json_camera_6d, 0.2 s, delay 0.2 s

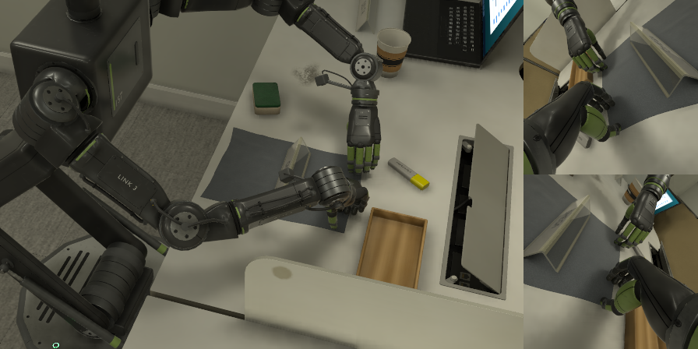R 169 91 1718, 3 72 70, 42 -64 64, 36, tips 15 21 124, 21 72 125, 4 72 125, -12 73 122, -28 75 109. L 218 -32 1847, 2 74 67, 11 -67 74, 36, tips 14 -21 124, 21 -72 125, 4 -72 125, -13 -73 122, -28 -75 109. Base. Camera 2020, 5 -71 -70
{"right": {"position": [0.169, 0.091, 1.718], "rotation": [-0.907, -0.272, 0.320, 0.419, -0.643, 0.641], "gripper": 0.036, "thumb": [0.015, 0.021, 0.124], "index": [0.021, 0.072, 0.125], "middle": [0.004, 0.072, 0.125], "ring": [-0.012, 0.073, 0.122], "little": [-0.028, 0.075, 0.109]}, "left": {"position": [0.218, -0.032, 1.847], "rotation": [-0.994, -0.058, 0.095, 0.110, -0.667, 0.737], "gripper": 0.036, "thumb": [0.014, -0.021, 0.124], "index": [0.021, -0.072, 0.125], "middle": [0.004, -0.072, 0.125], "ring": [-0.013, -0.073, 0.122], "little": [-0.028, -0.075, 0.109]}, "base": [0.000, 0.000, 0.000]}

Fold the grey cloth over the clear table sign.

{"right": {"position": [0.169, 0.092, 1.722], "rotation": [-0.907, -0.275, 0.318, 0.419, -0.644, 0.640], "gripper": 0.024, "thumb": [0.015, 0.026, 0.124], "index": [0.021, 0.064, 0.126], "middle": [0.004, 0.065, 0.125], "ring": [-0.012, 0.065, 0.122], "little": [-0.028, 0.067, 0.109]}, "left": {"position": [0.218, -0.027, 1.847], "rotation": [-0.994, -0.060, 0.094, 0.110, -0.665, 0.739], "gripper": 0.024, "thumb": [0.015, -0.027, 0.124], "index": [0.021, -0.065, 0.125], "middle": [0.004, -0.065, 0.125], "ring": [-0.013, -0.065, 0.122], "little": [-0.028, -0.068, 0.109]}, "base": [0.000, 0.000, 0.000]}
